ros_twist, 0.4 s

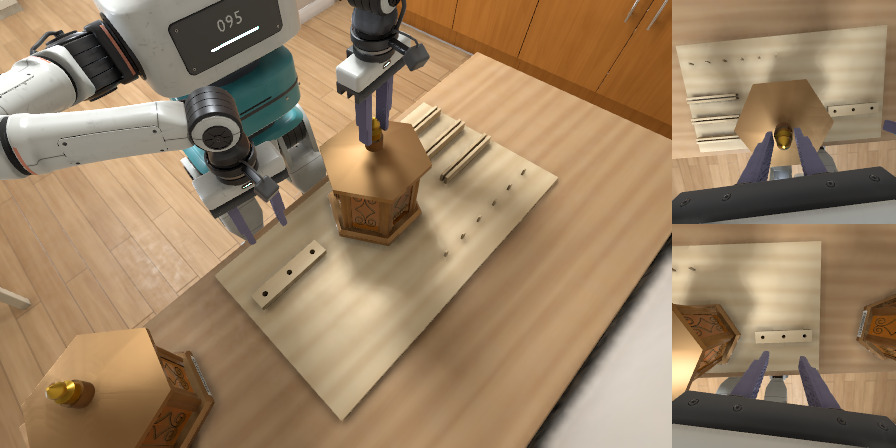R 397 -149 212, 0 0 -100, -8 -100 0, 54. L 392 117 267, 0 0 -100, 16 -99 0, 38. Base. Camera 776 -225 781, -45 27 -85, 62 78 -8

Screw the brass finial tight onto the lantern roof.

right_twist: {linear: {x: 0.000, y: 0.000, z: 0.000}, angular: {x: 0.00, y: 0.00, z: 0.00}}
right_gripper: {position: 0.054}
left_twist: {linear: {x: 0.001, y: 0.001, z: 0.000}, angular: {x: 0.02, y: 0.00, z: 2.06}}
left_gripper: {position: 0.038}
cmd_vel: {linear: {x: 0.000, y: 0.000}, angular: {z: 0.000}}
